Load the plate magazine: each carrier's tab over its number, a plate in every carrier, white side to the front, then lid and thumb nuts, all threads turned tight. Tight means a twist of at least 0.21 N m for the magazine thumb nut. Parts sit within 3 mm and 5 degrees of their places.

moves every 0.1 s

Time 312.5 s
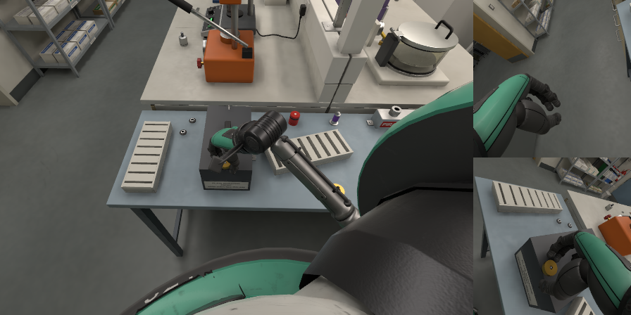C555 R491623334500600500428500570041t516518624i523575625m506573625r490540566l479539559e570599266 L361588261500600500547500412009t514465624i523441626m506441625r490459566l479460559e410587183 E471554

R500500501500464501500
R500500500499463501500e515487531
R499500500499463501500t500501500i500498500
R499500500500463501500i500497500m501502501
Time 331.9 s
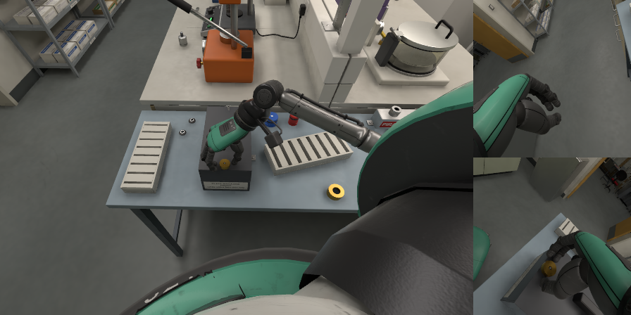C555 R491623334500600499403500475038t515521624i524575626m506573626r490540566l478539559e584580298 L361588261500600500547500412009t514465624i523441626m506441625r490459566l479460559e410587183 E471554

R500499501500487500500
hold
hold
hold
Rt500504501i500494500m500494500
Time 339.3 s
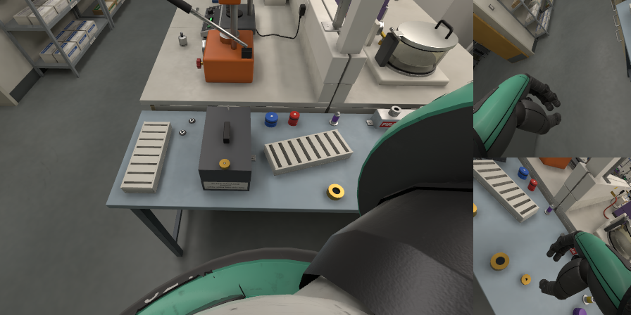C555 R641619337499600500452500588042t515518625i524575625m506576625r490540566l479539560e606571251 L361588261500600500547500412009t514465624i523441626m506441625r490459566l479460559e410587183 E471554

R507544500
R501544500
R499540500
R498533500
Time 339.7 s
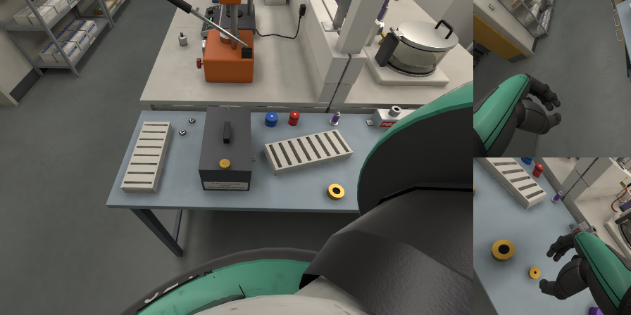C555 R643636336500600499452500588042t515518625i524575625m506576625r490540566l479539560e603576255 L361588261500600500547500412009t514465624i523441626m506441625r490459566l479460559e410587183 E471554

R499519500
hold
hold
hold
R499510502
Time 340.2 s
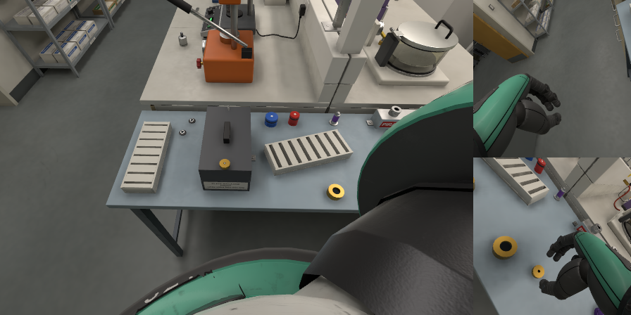C555 R643639336500600500452500588042t515518625i524575625m506576625r490540566l479539560e602577256 L361588261500600500547500412009t514465624i523441626m506441625r490459566l479460559e410587183 E471554

R499520504
R499523504
R500521502
R500519501501500500500
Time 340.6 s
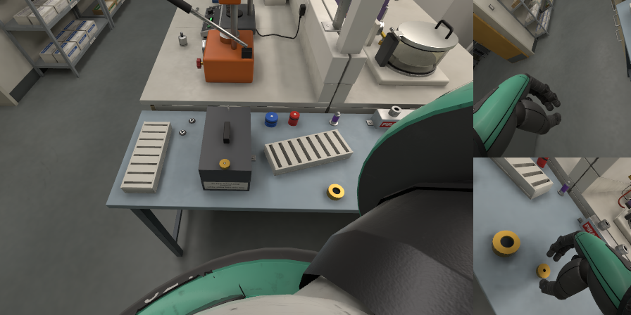C555 R642648337500600499452501588042t515518625i524575625m506576625r490540566l479539560e601579261 L361588261500600500547500412009t514465624i523441626m506441625r490459566l479460559e410587183 E471554

R500516500
R499509500
R499503500
hold
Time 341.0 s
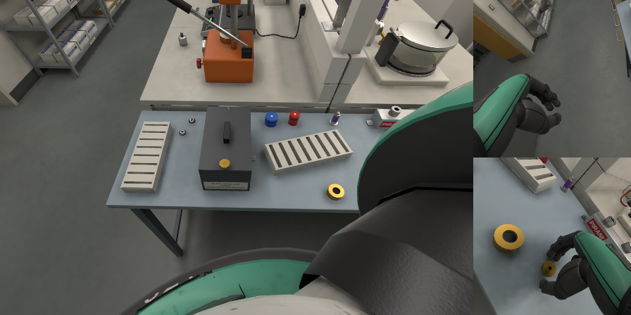C555 R642652338500600500452500588042t515518625i524575625m506576625r490540566l479539560e600579263 L361588261500600500547500412009t514465624i523441626m506441625r490459566l479460559e410587183 E471554

hold
Rt500503500i500498500m500497500
Rt500505500i500496500m500495500
Rt500505500i500496500m500495500
Rt500505500i500496500m500495500
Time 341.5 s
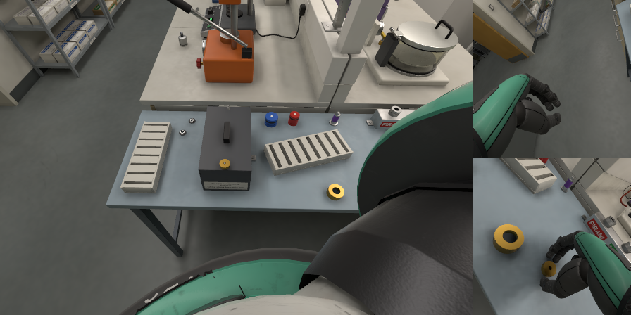C555 R642652338500600500452500588034t515522625i524572625m506571625r490540566l479539560e600579263 L361588261500600500547500412009t514465624i523441626m506441625r490459566l479460559e410587183 E471554

Rt500505500i500496500m500495500
Rt500505500i500496500m500495500
Rt500505500i500496500m500495500
Rt500505500i500496500m500495500
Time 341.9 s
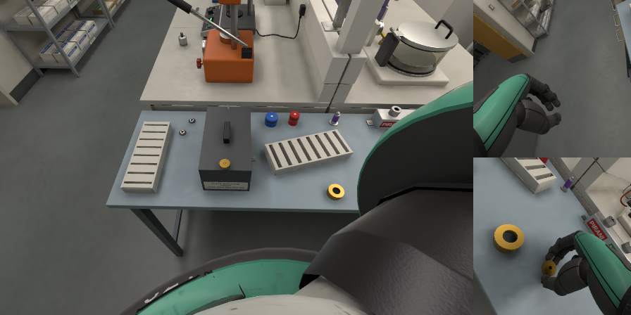C555 R642652338500600500452500588024t515527625i524567625m506566626r490540566l479539560e600579263 L361588261500600500547500412009t514465624i523441626m506441625r490459566l479460559e410587183 E471554

Rt500500499i500496501m500499500
Rt500500499i500496500m500500499
Rt501509498i499498499m500495498r500500499l500500499
Rt502518496i499496498m500492497r500500497l500500497
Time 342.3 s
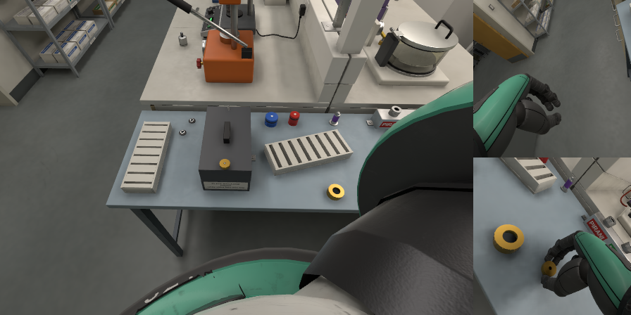C555 R642652338500600500452500588023t515527624i524564626m506565625r490540566l479539560e600579263 L361588261500600500547500412009t514465624i523441626m506441625r490459566l479460559e410587183 E471554

Ri499496498l501500497
Ri499494498m500492497r500500497
Rt500514496r500500497l501501497
hold
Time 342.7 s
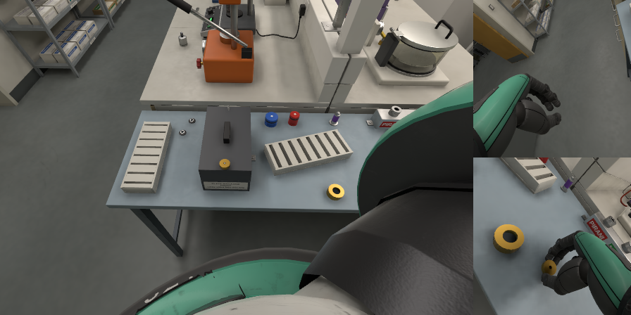C555 R642652338500600500452500588021t516529624i524565625m507565625r490540562l479539556e600580263 L361588261500600500547500412009t514465624i523441626m506441625r490459566l479460559e410587183 E471554

R500498500r500500497l500500498
R501489500r500501497l500500498
R501478500e506494488
R501464499
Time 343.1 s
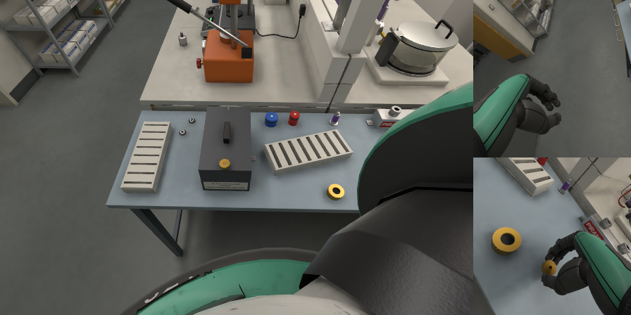C555 R643648338500600500453500588021t515529624i524565625m507565625r490540559l479540553e601578260 L361588261500600500547500412009t514465624i523441626m506441625r490459566l479460559e410587182 E471554

R501452499t501515496m499491497r500501498l500501498
R501441499t501517495i499492498m499490496
R500435500t501519494m499489496
R495434501499500500500t501520494i499491498r499501499l500501499
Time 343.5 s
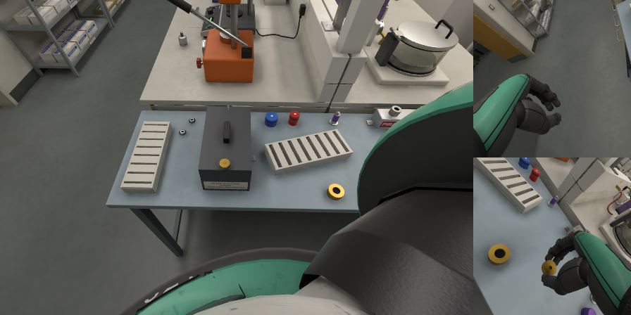C555 R643625338500600501452499588020t515529624i524565625m506564625r490541557l479541552e605573253 L361588261500600500547500412009t514465624i523441626m506441625r490459566l479460559e410587183 E471554

R487438504
R469458511499498500500r499502499
R450479518500496500500e499500496
R439493522500495500500
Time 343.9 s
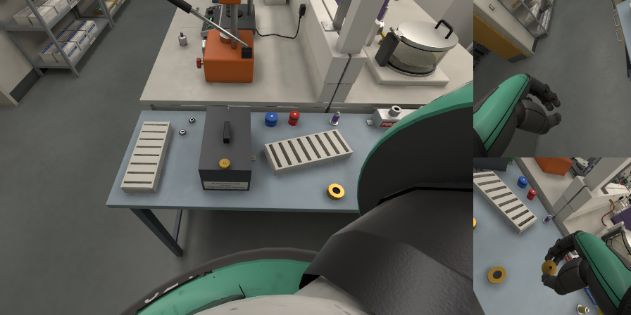C555 R630606342501600500450500587020t515530624i524565625m506564625r490543556l478541551e606570250 L361588261500600500547500412009t514465624i523441626m506441625r490459566l479460559e410587183 E471554

R436498523500495501500
R436500523500496501500
R436500523500496500500
R436499523500495500500
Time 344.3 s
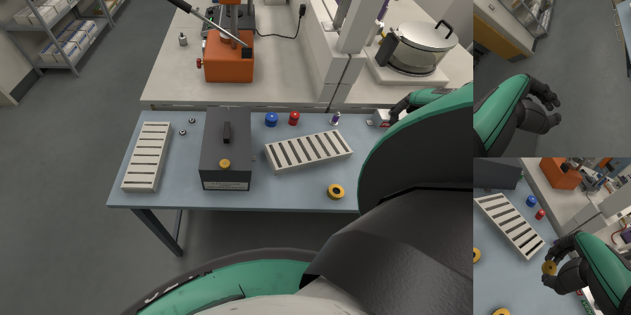C555 R603606352501600500445501583020t515530624i524565625m506565625r490543556l478541551e605572252 L361588261500600500547500412009t514465624i523441626m506441625r490459566l479460559e410587183 E471554

R436499523500495501500
R436499523500496501500e503498524
R436499523501496500500
R436499522501496500500
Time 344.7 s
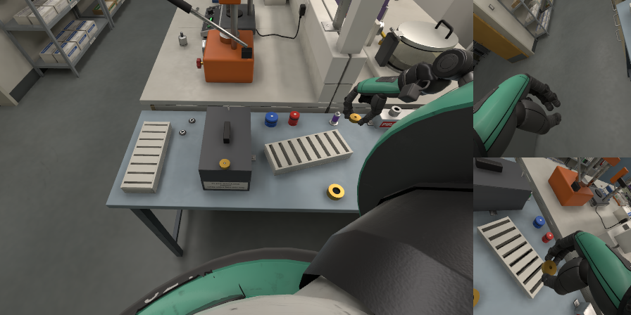C555 R576606361501600499439501579020t515530624i524565625m506565625r489543556l478541551e606572262 L361588261500600500547500412009t514465624i523441626m506441625r490459566l479460559e410587183 E471554

R436499523501495501500
R436499523500495501500
R436499523500496500500
R435499524501496500500
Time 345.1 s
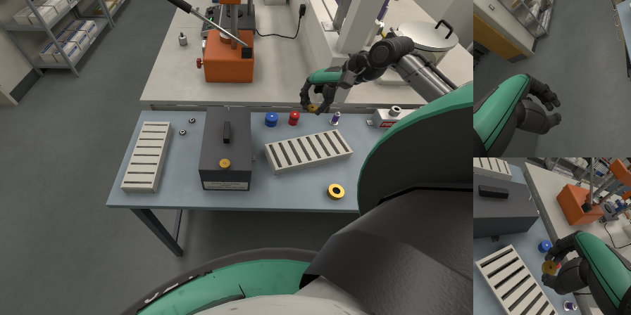C555 R549606370501600499434501575020t515530624i524565625m506565625r489543556l478541551e605568281 L361588261500600500547500412009t514465624i523441626m506441625r490459566l479460559e410587183 E471554

R435499523501496501500
R439499522501496501500e474499546
R441499522501496501500e462514540
R439499522501495501500e452522536
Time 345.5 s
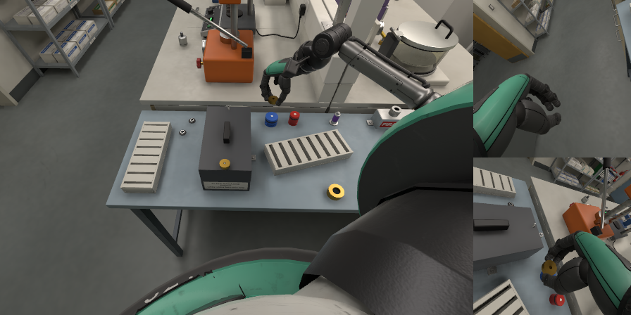C555 R523606379501600499429501571020t515530624i524565625m506565625r489543556l478541551e595567300 L361588261500600500547500412009t514465624i523441626m506441625r490459566l479460559e410587183 E471554

R436499522501495501500
R438501521501495501500
R443505518501495500500
R460513513
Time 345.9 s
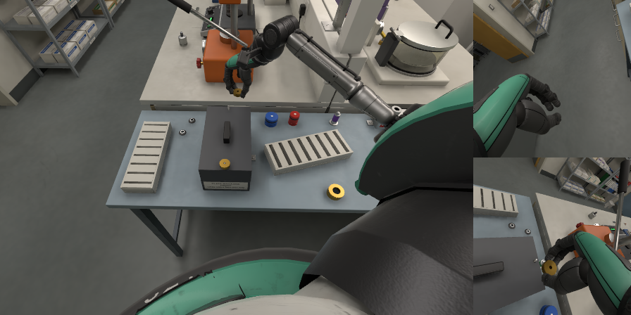C555 R499607388500600500425500566020t515530624i524565625m506565625r489543556l478541551e573573313 L361588261500600500547500412009t514465624i523441626m506441625r490459566l479460559e410587182 E471554

R479520507
R494516502500500501500
R499507500t501518494
Rt501516495i499493497m500490496
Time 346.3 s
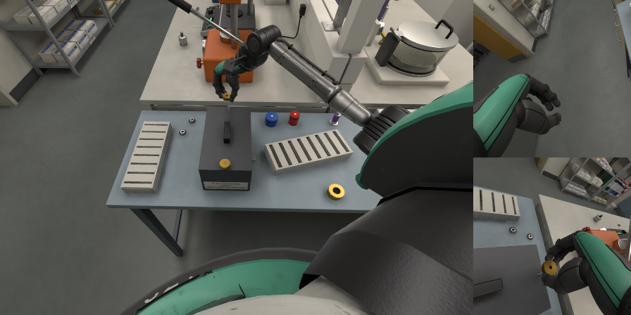C555 R493613390500600500424500565020t515530624i524565625m506564625r489543556l478541551e568575314 L361588261500600500547500412009t514465624i523441626m506441625r490459566l479460559e410587183 E471554

Rt501513496i499494498m500491497
R500500500
R501505501501500501500t501514496
R503511501501500502500
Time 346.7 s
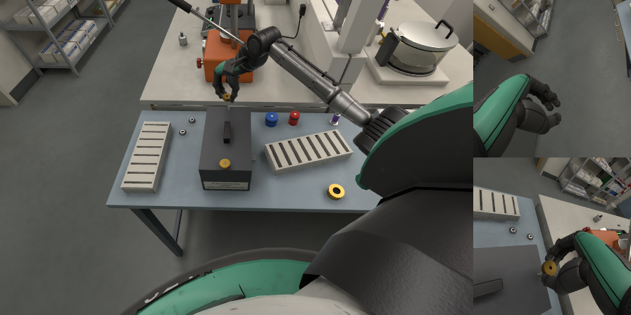C555 R493614390499600500424499565021t515529624i524565625m506564626r489543556l478541551e568576314 L361588261500600500547500412009t514465624i523441626m506441625r490459566l479460559e410587183 E471554

R503514500
R502512500500500501500
R501509500
R500505500
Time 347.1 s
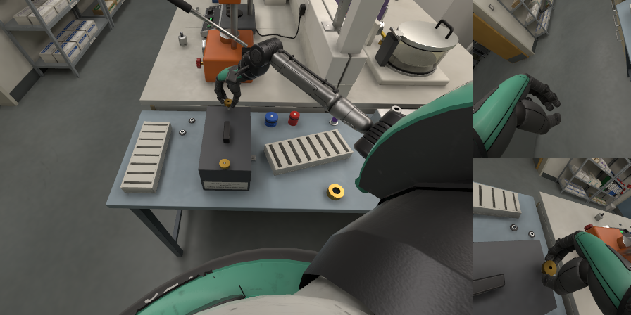C555 R494619390498600500424498565021t515529624i524565625m506564626r489543556l478541551e568577312 L361588261500600500547500412009t514465624i523441626m506441625r490459566l479460559e410587183 E471554

R499502499
R498501499
hold
R499500502
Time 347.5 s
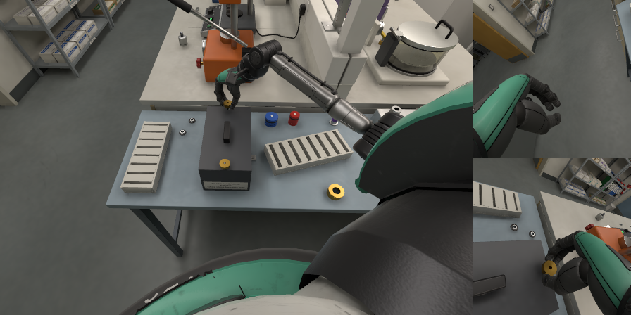C555 R493620390498600501424498565020t515529624i524564625m506564626r489543556l478541551e568578312 L361588261500600500547500412009t514465624i523441626m506441625r490459566l479460559e410587183 E471554

R501500502
R502500501
R503500500
R502500498m500492496
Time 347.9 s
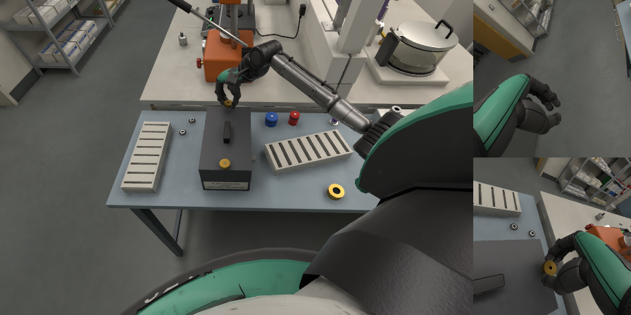C555 R494620391498600501424498565020t515529624i524564625m506564626r489543556l478541551e568577312 L361588261500600500547500412009t514465624i523441626m506441625r490459566l479460559e410587183 E471554

R500501498
R499501499t500515496m500491496
R499501500
R500501500t500514496m500492497
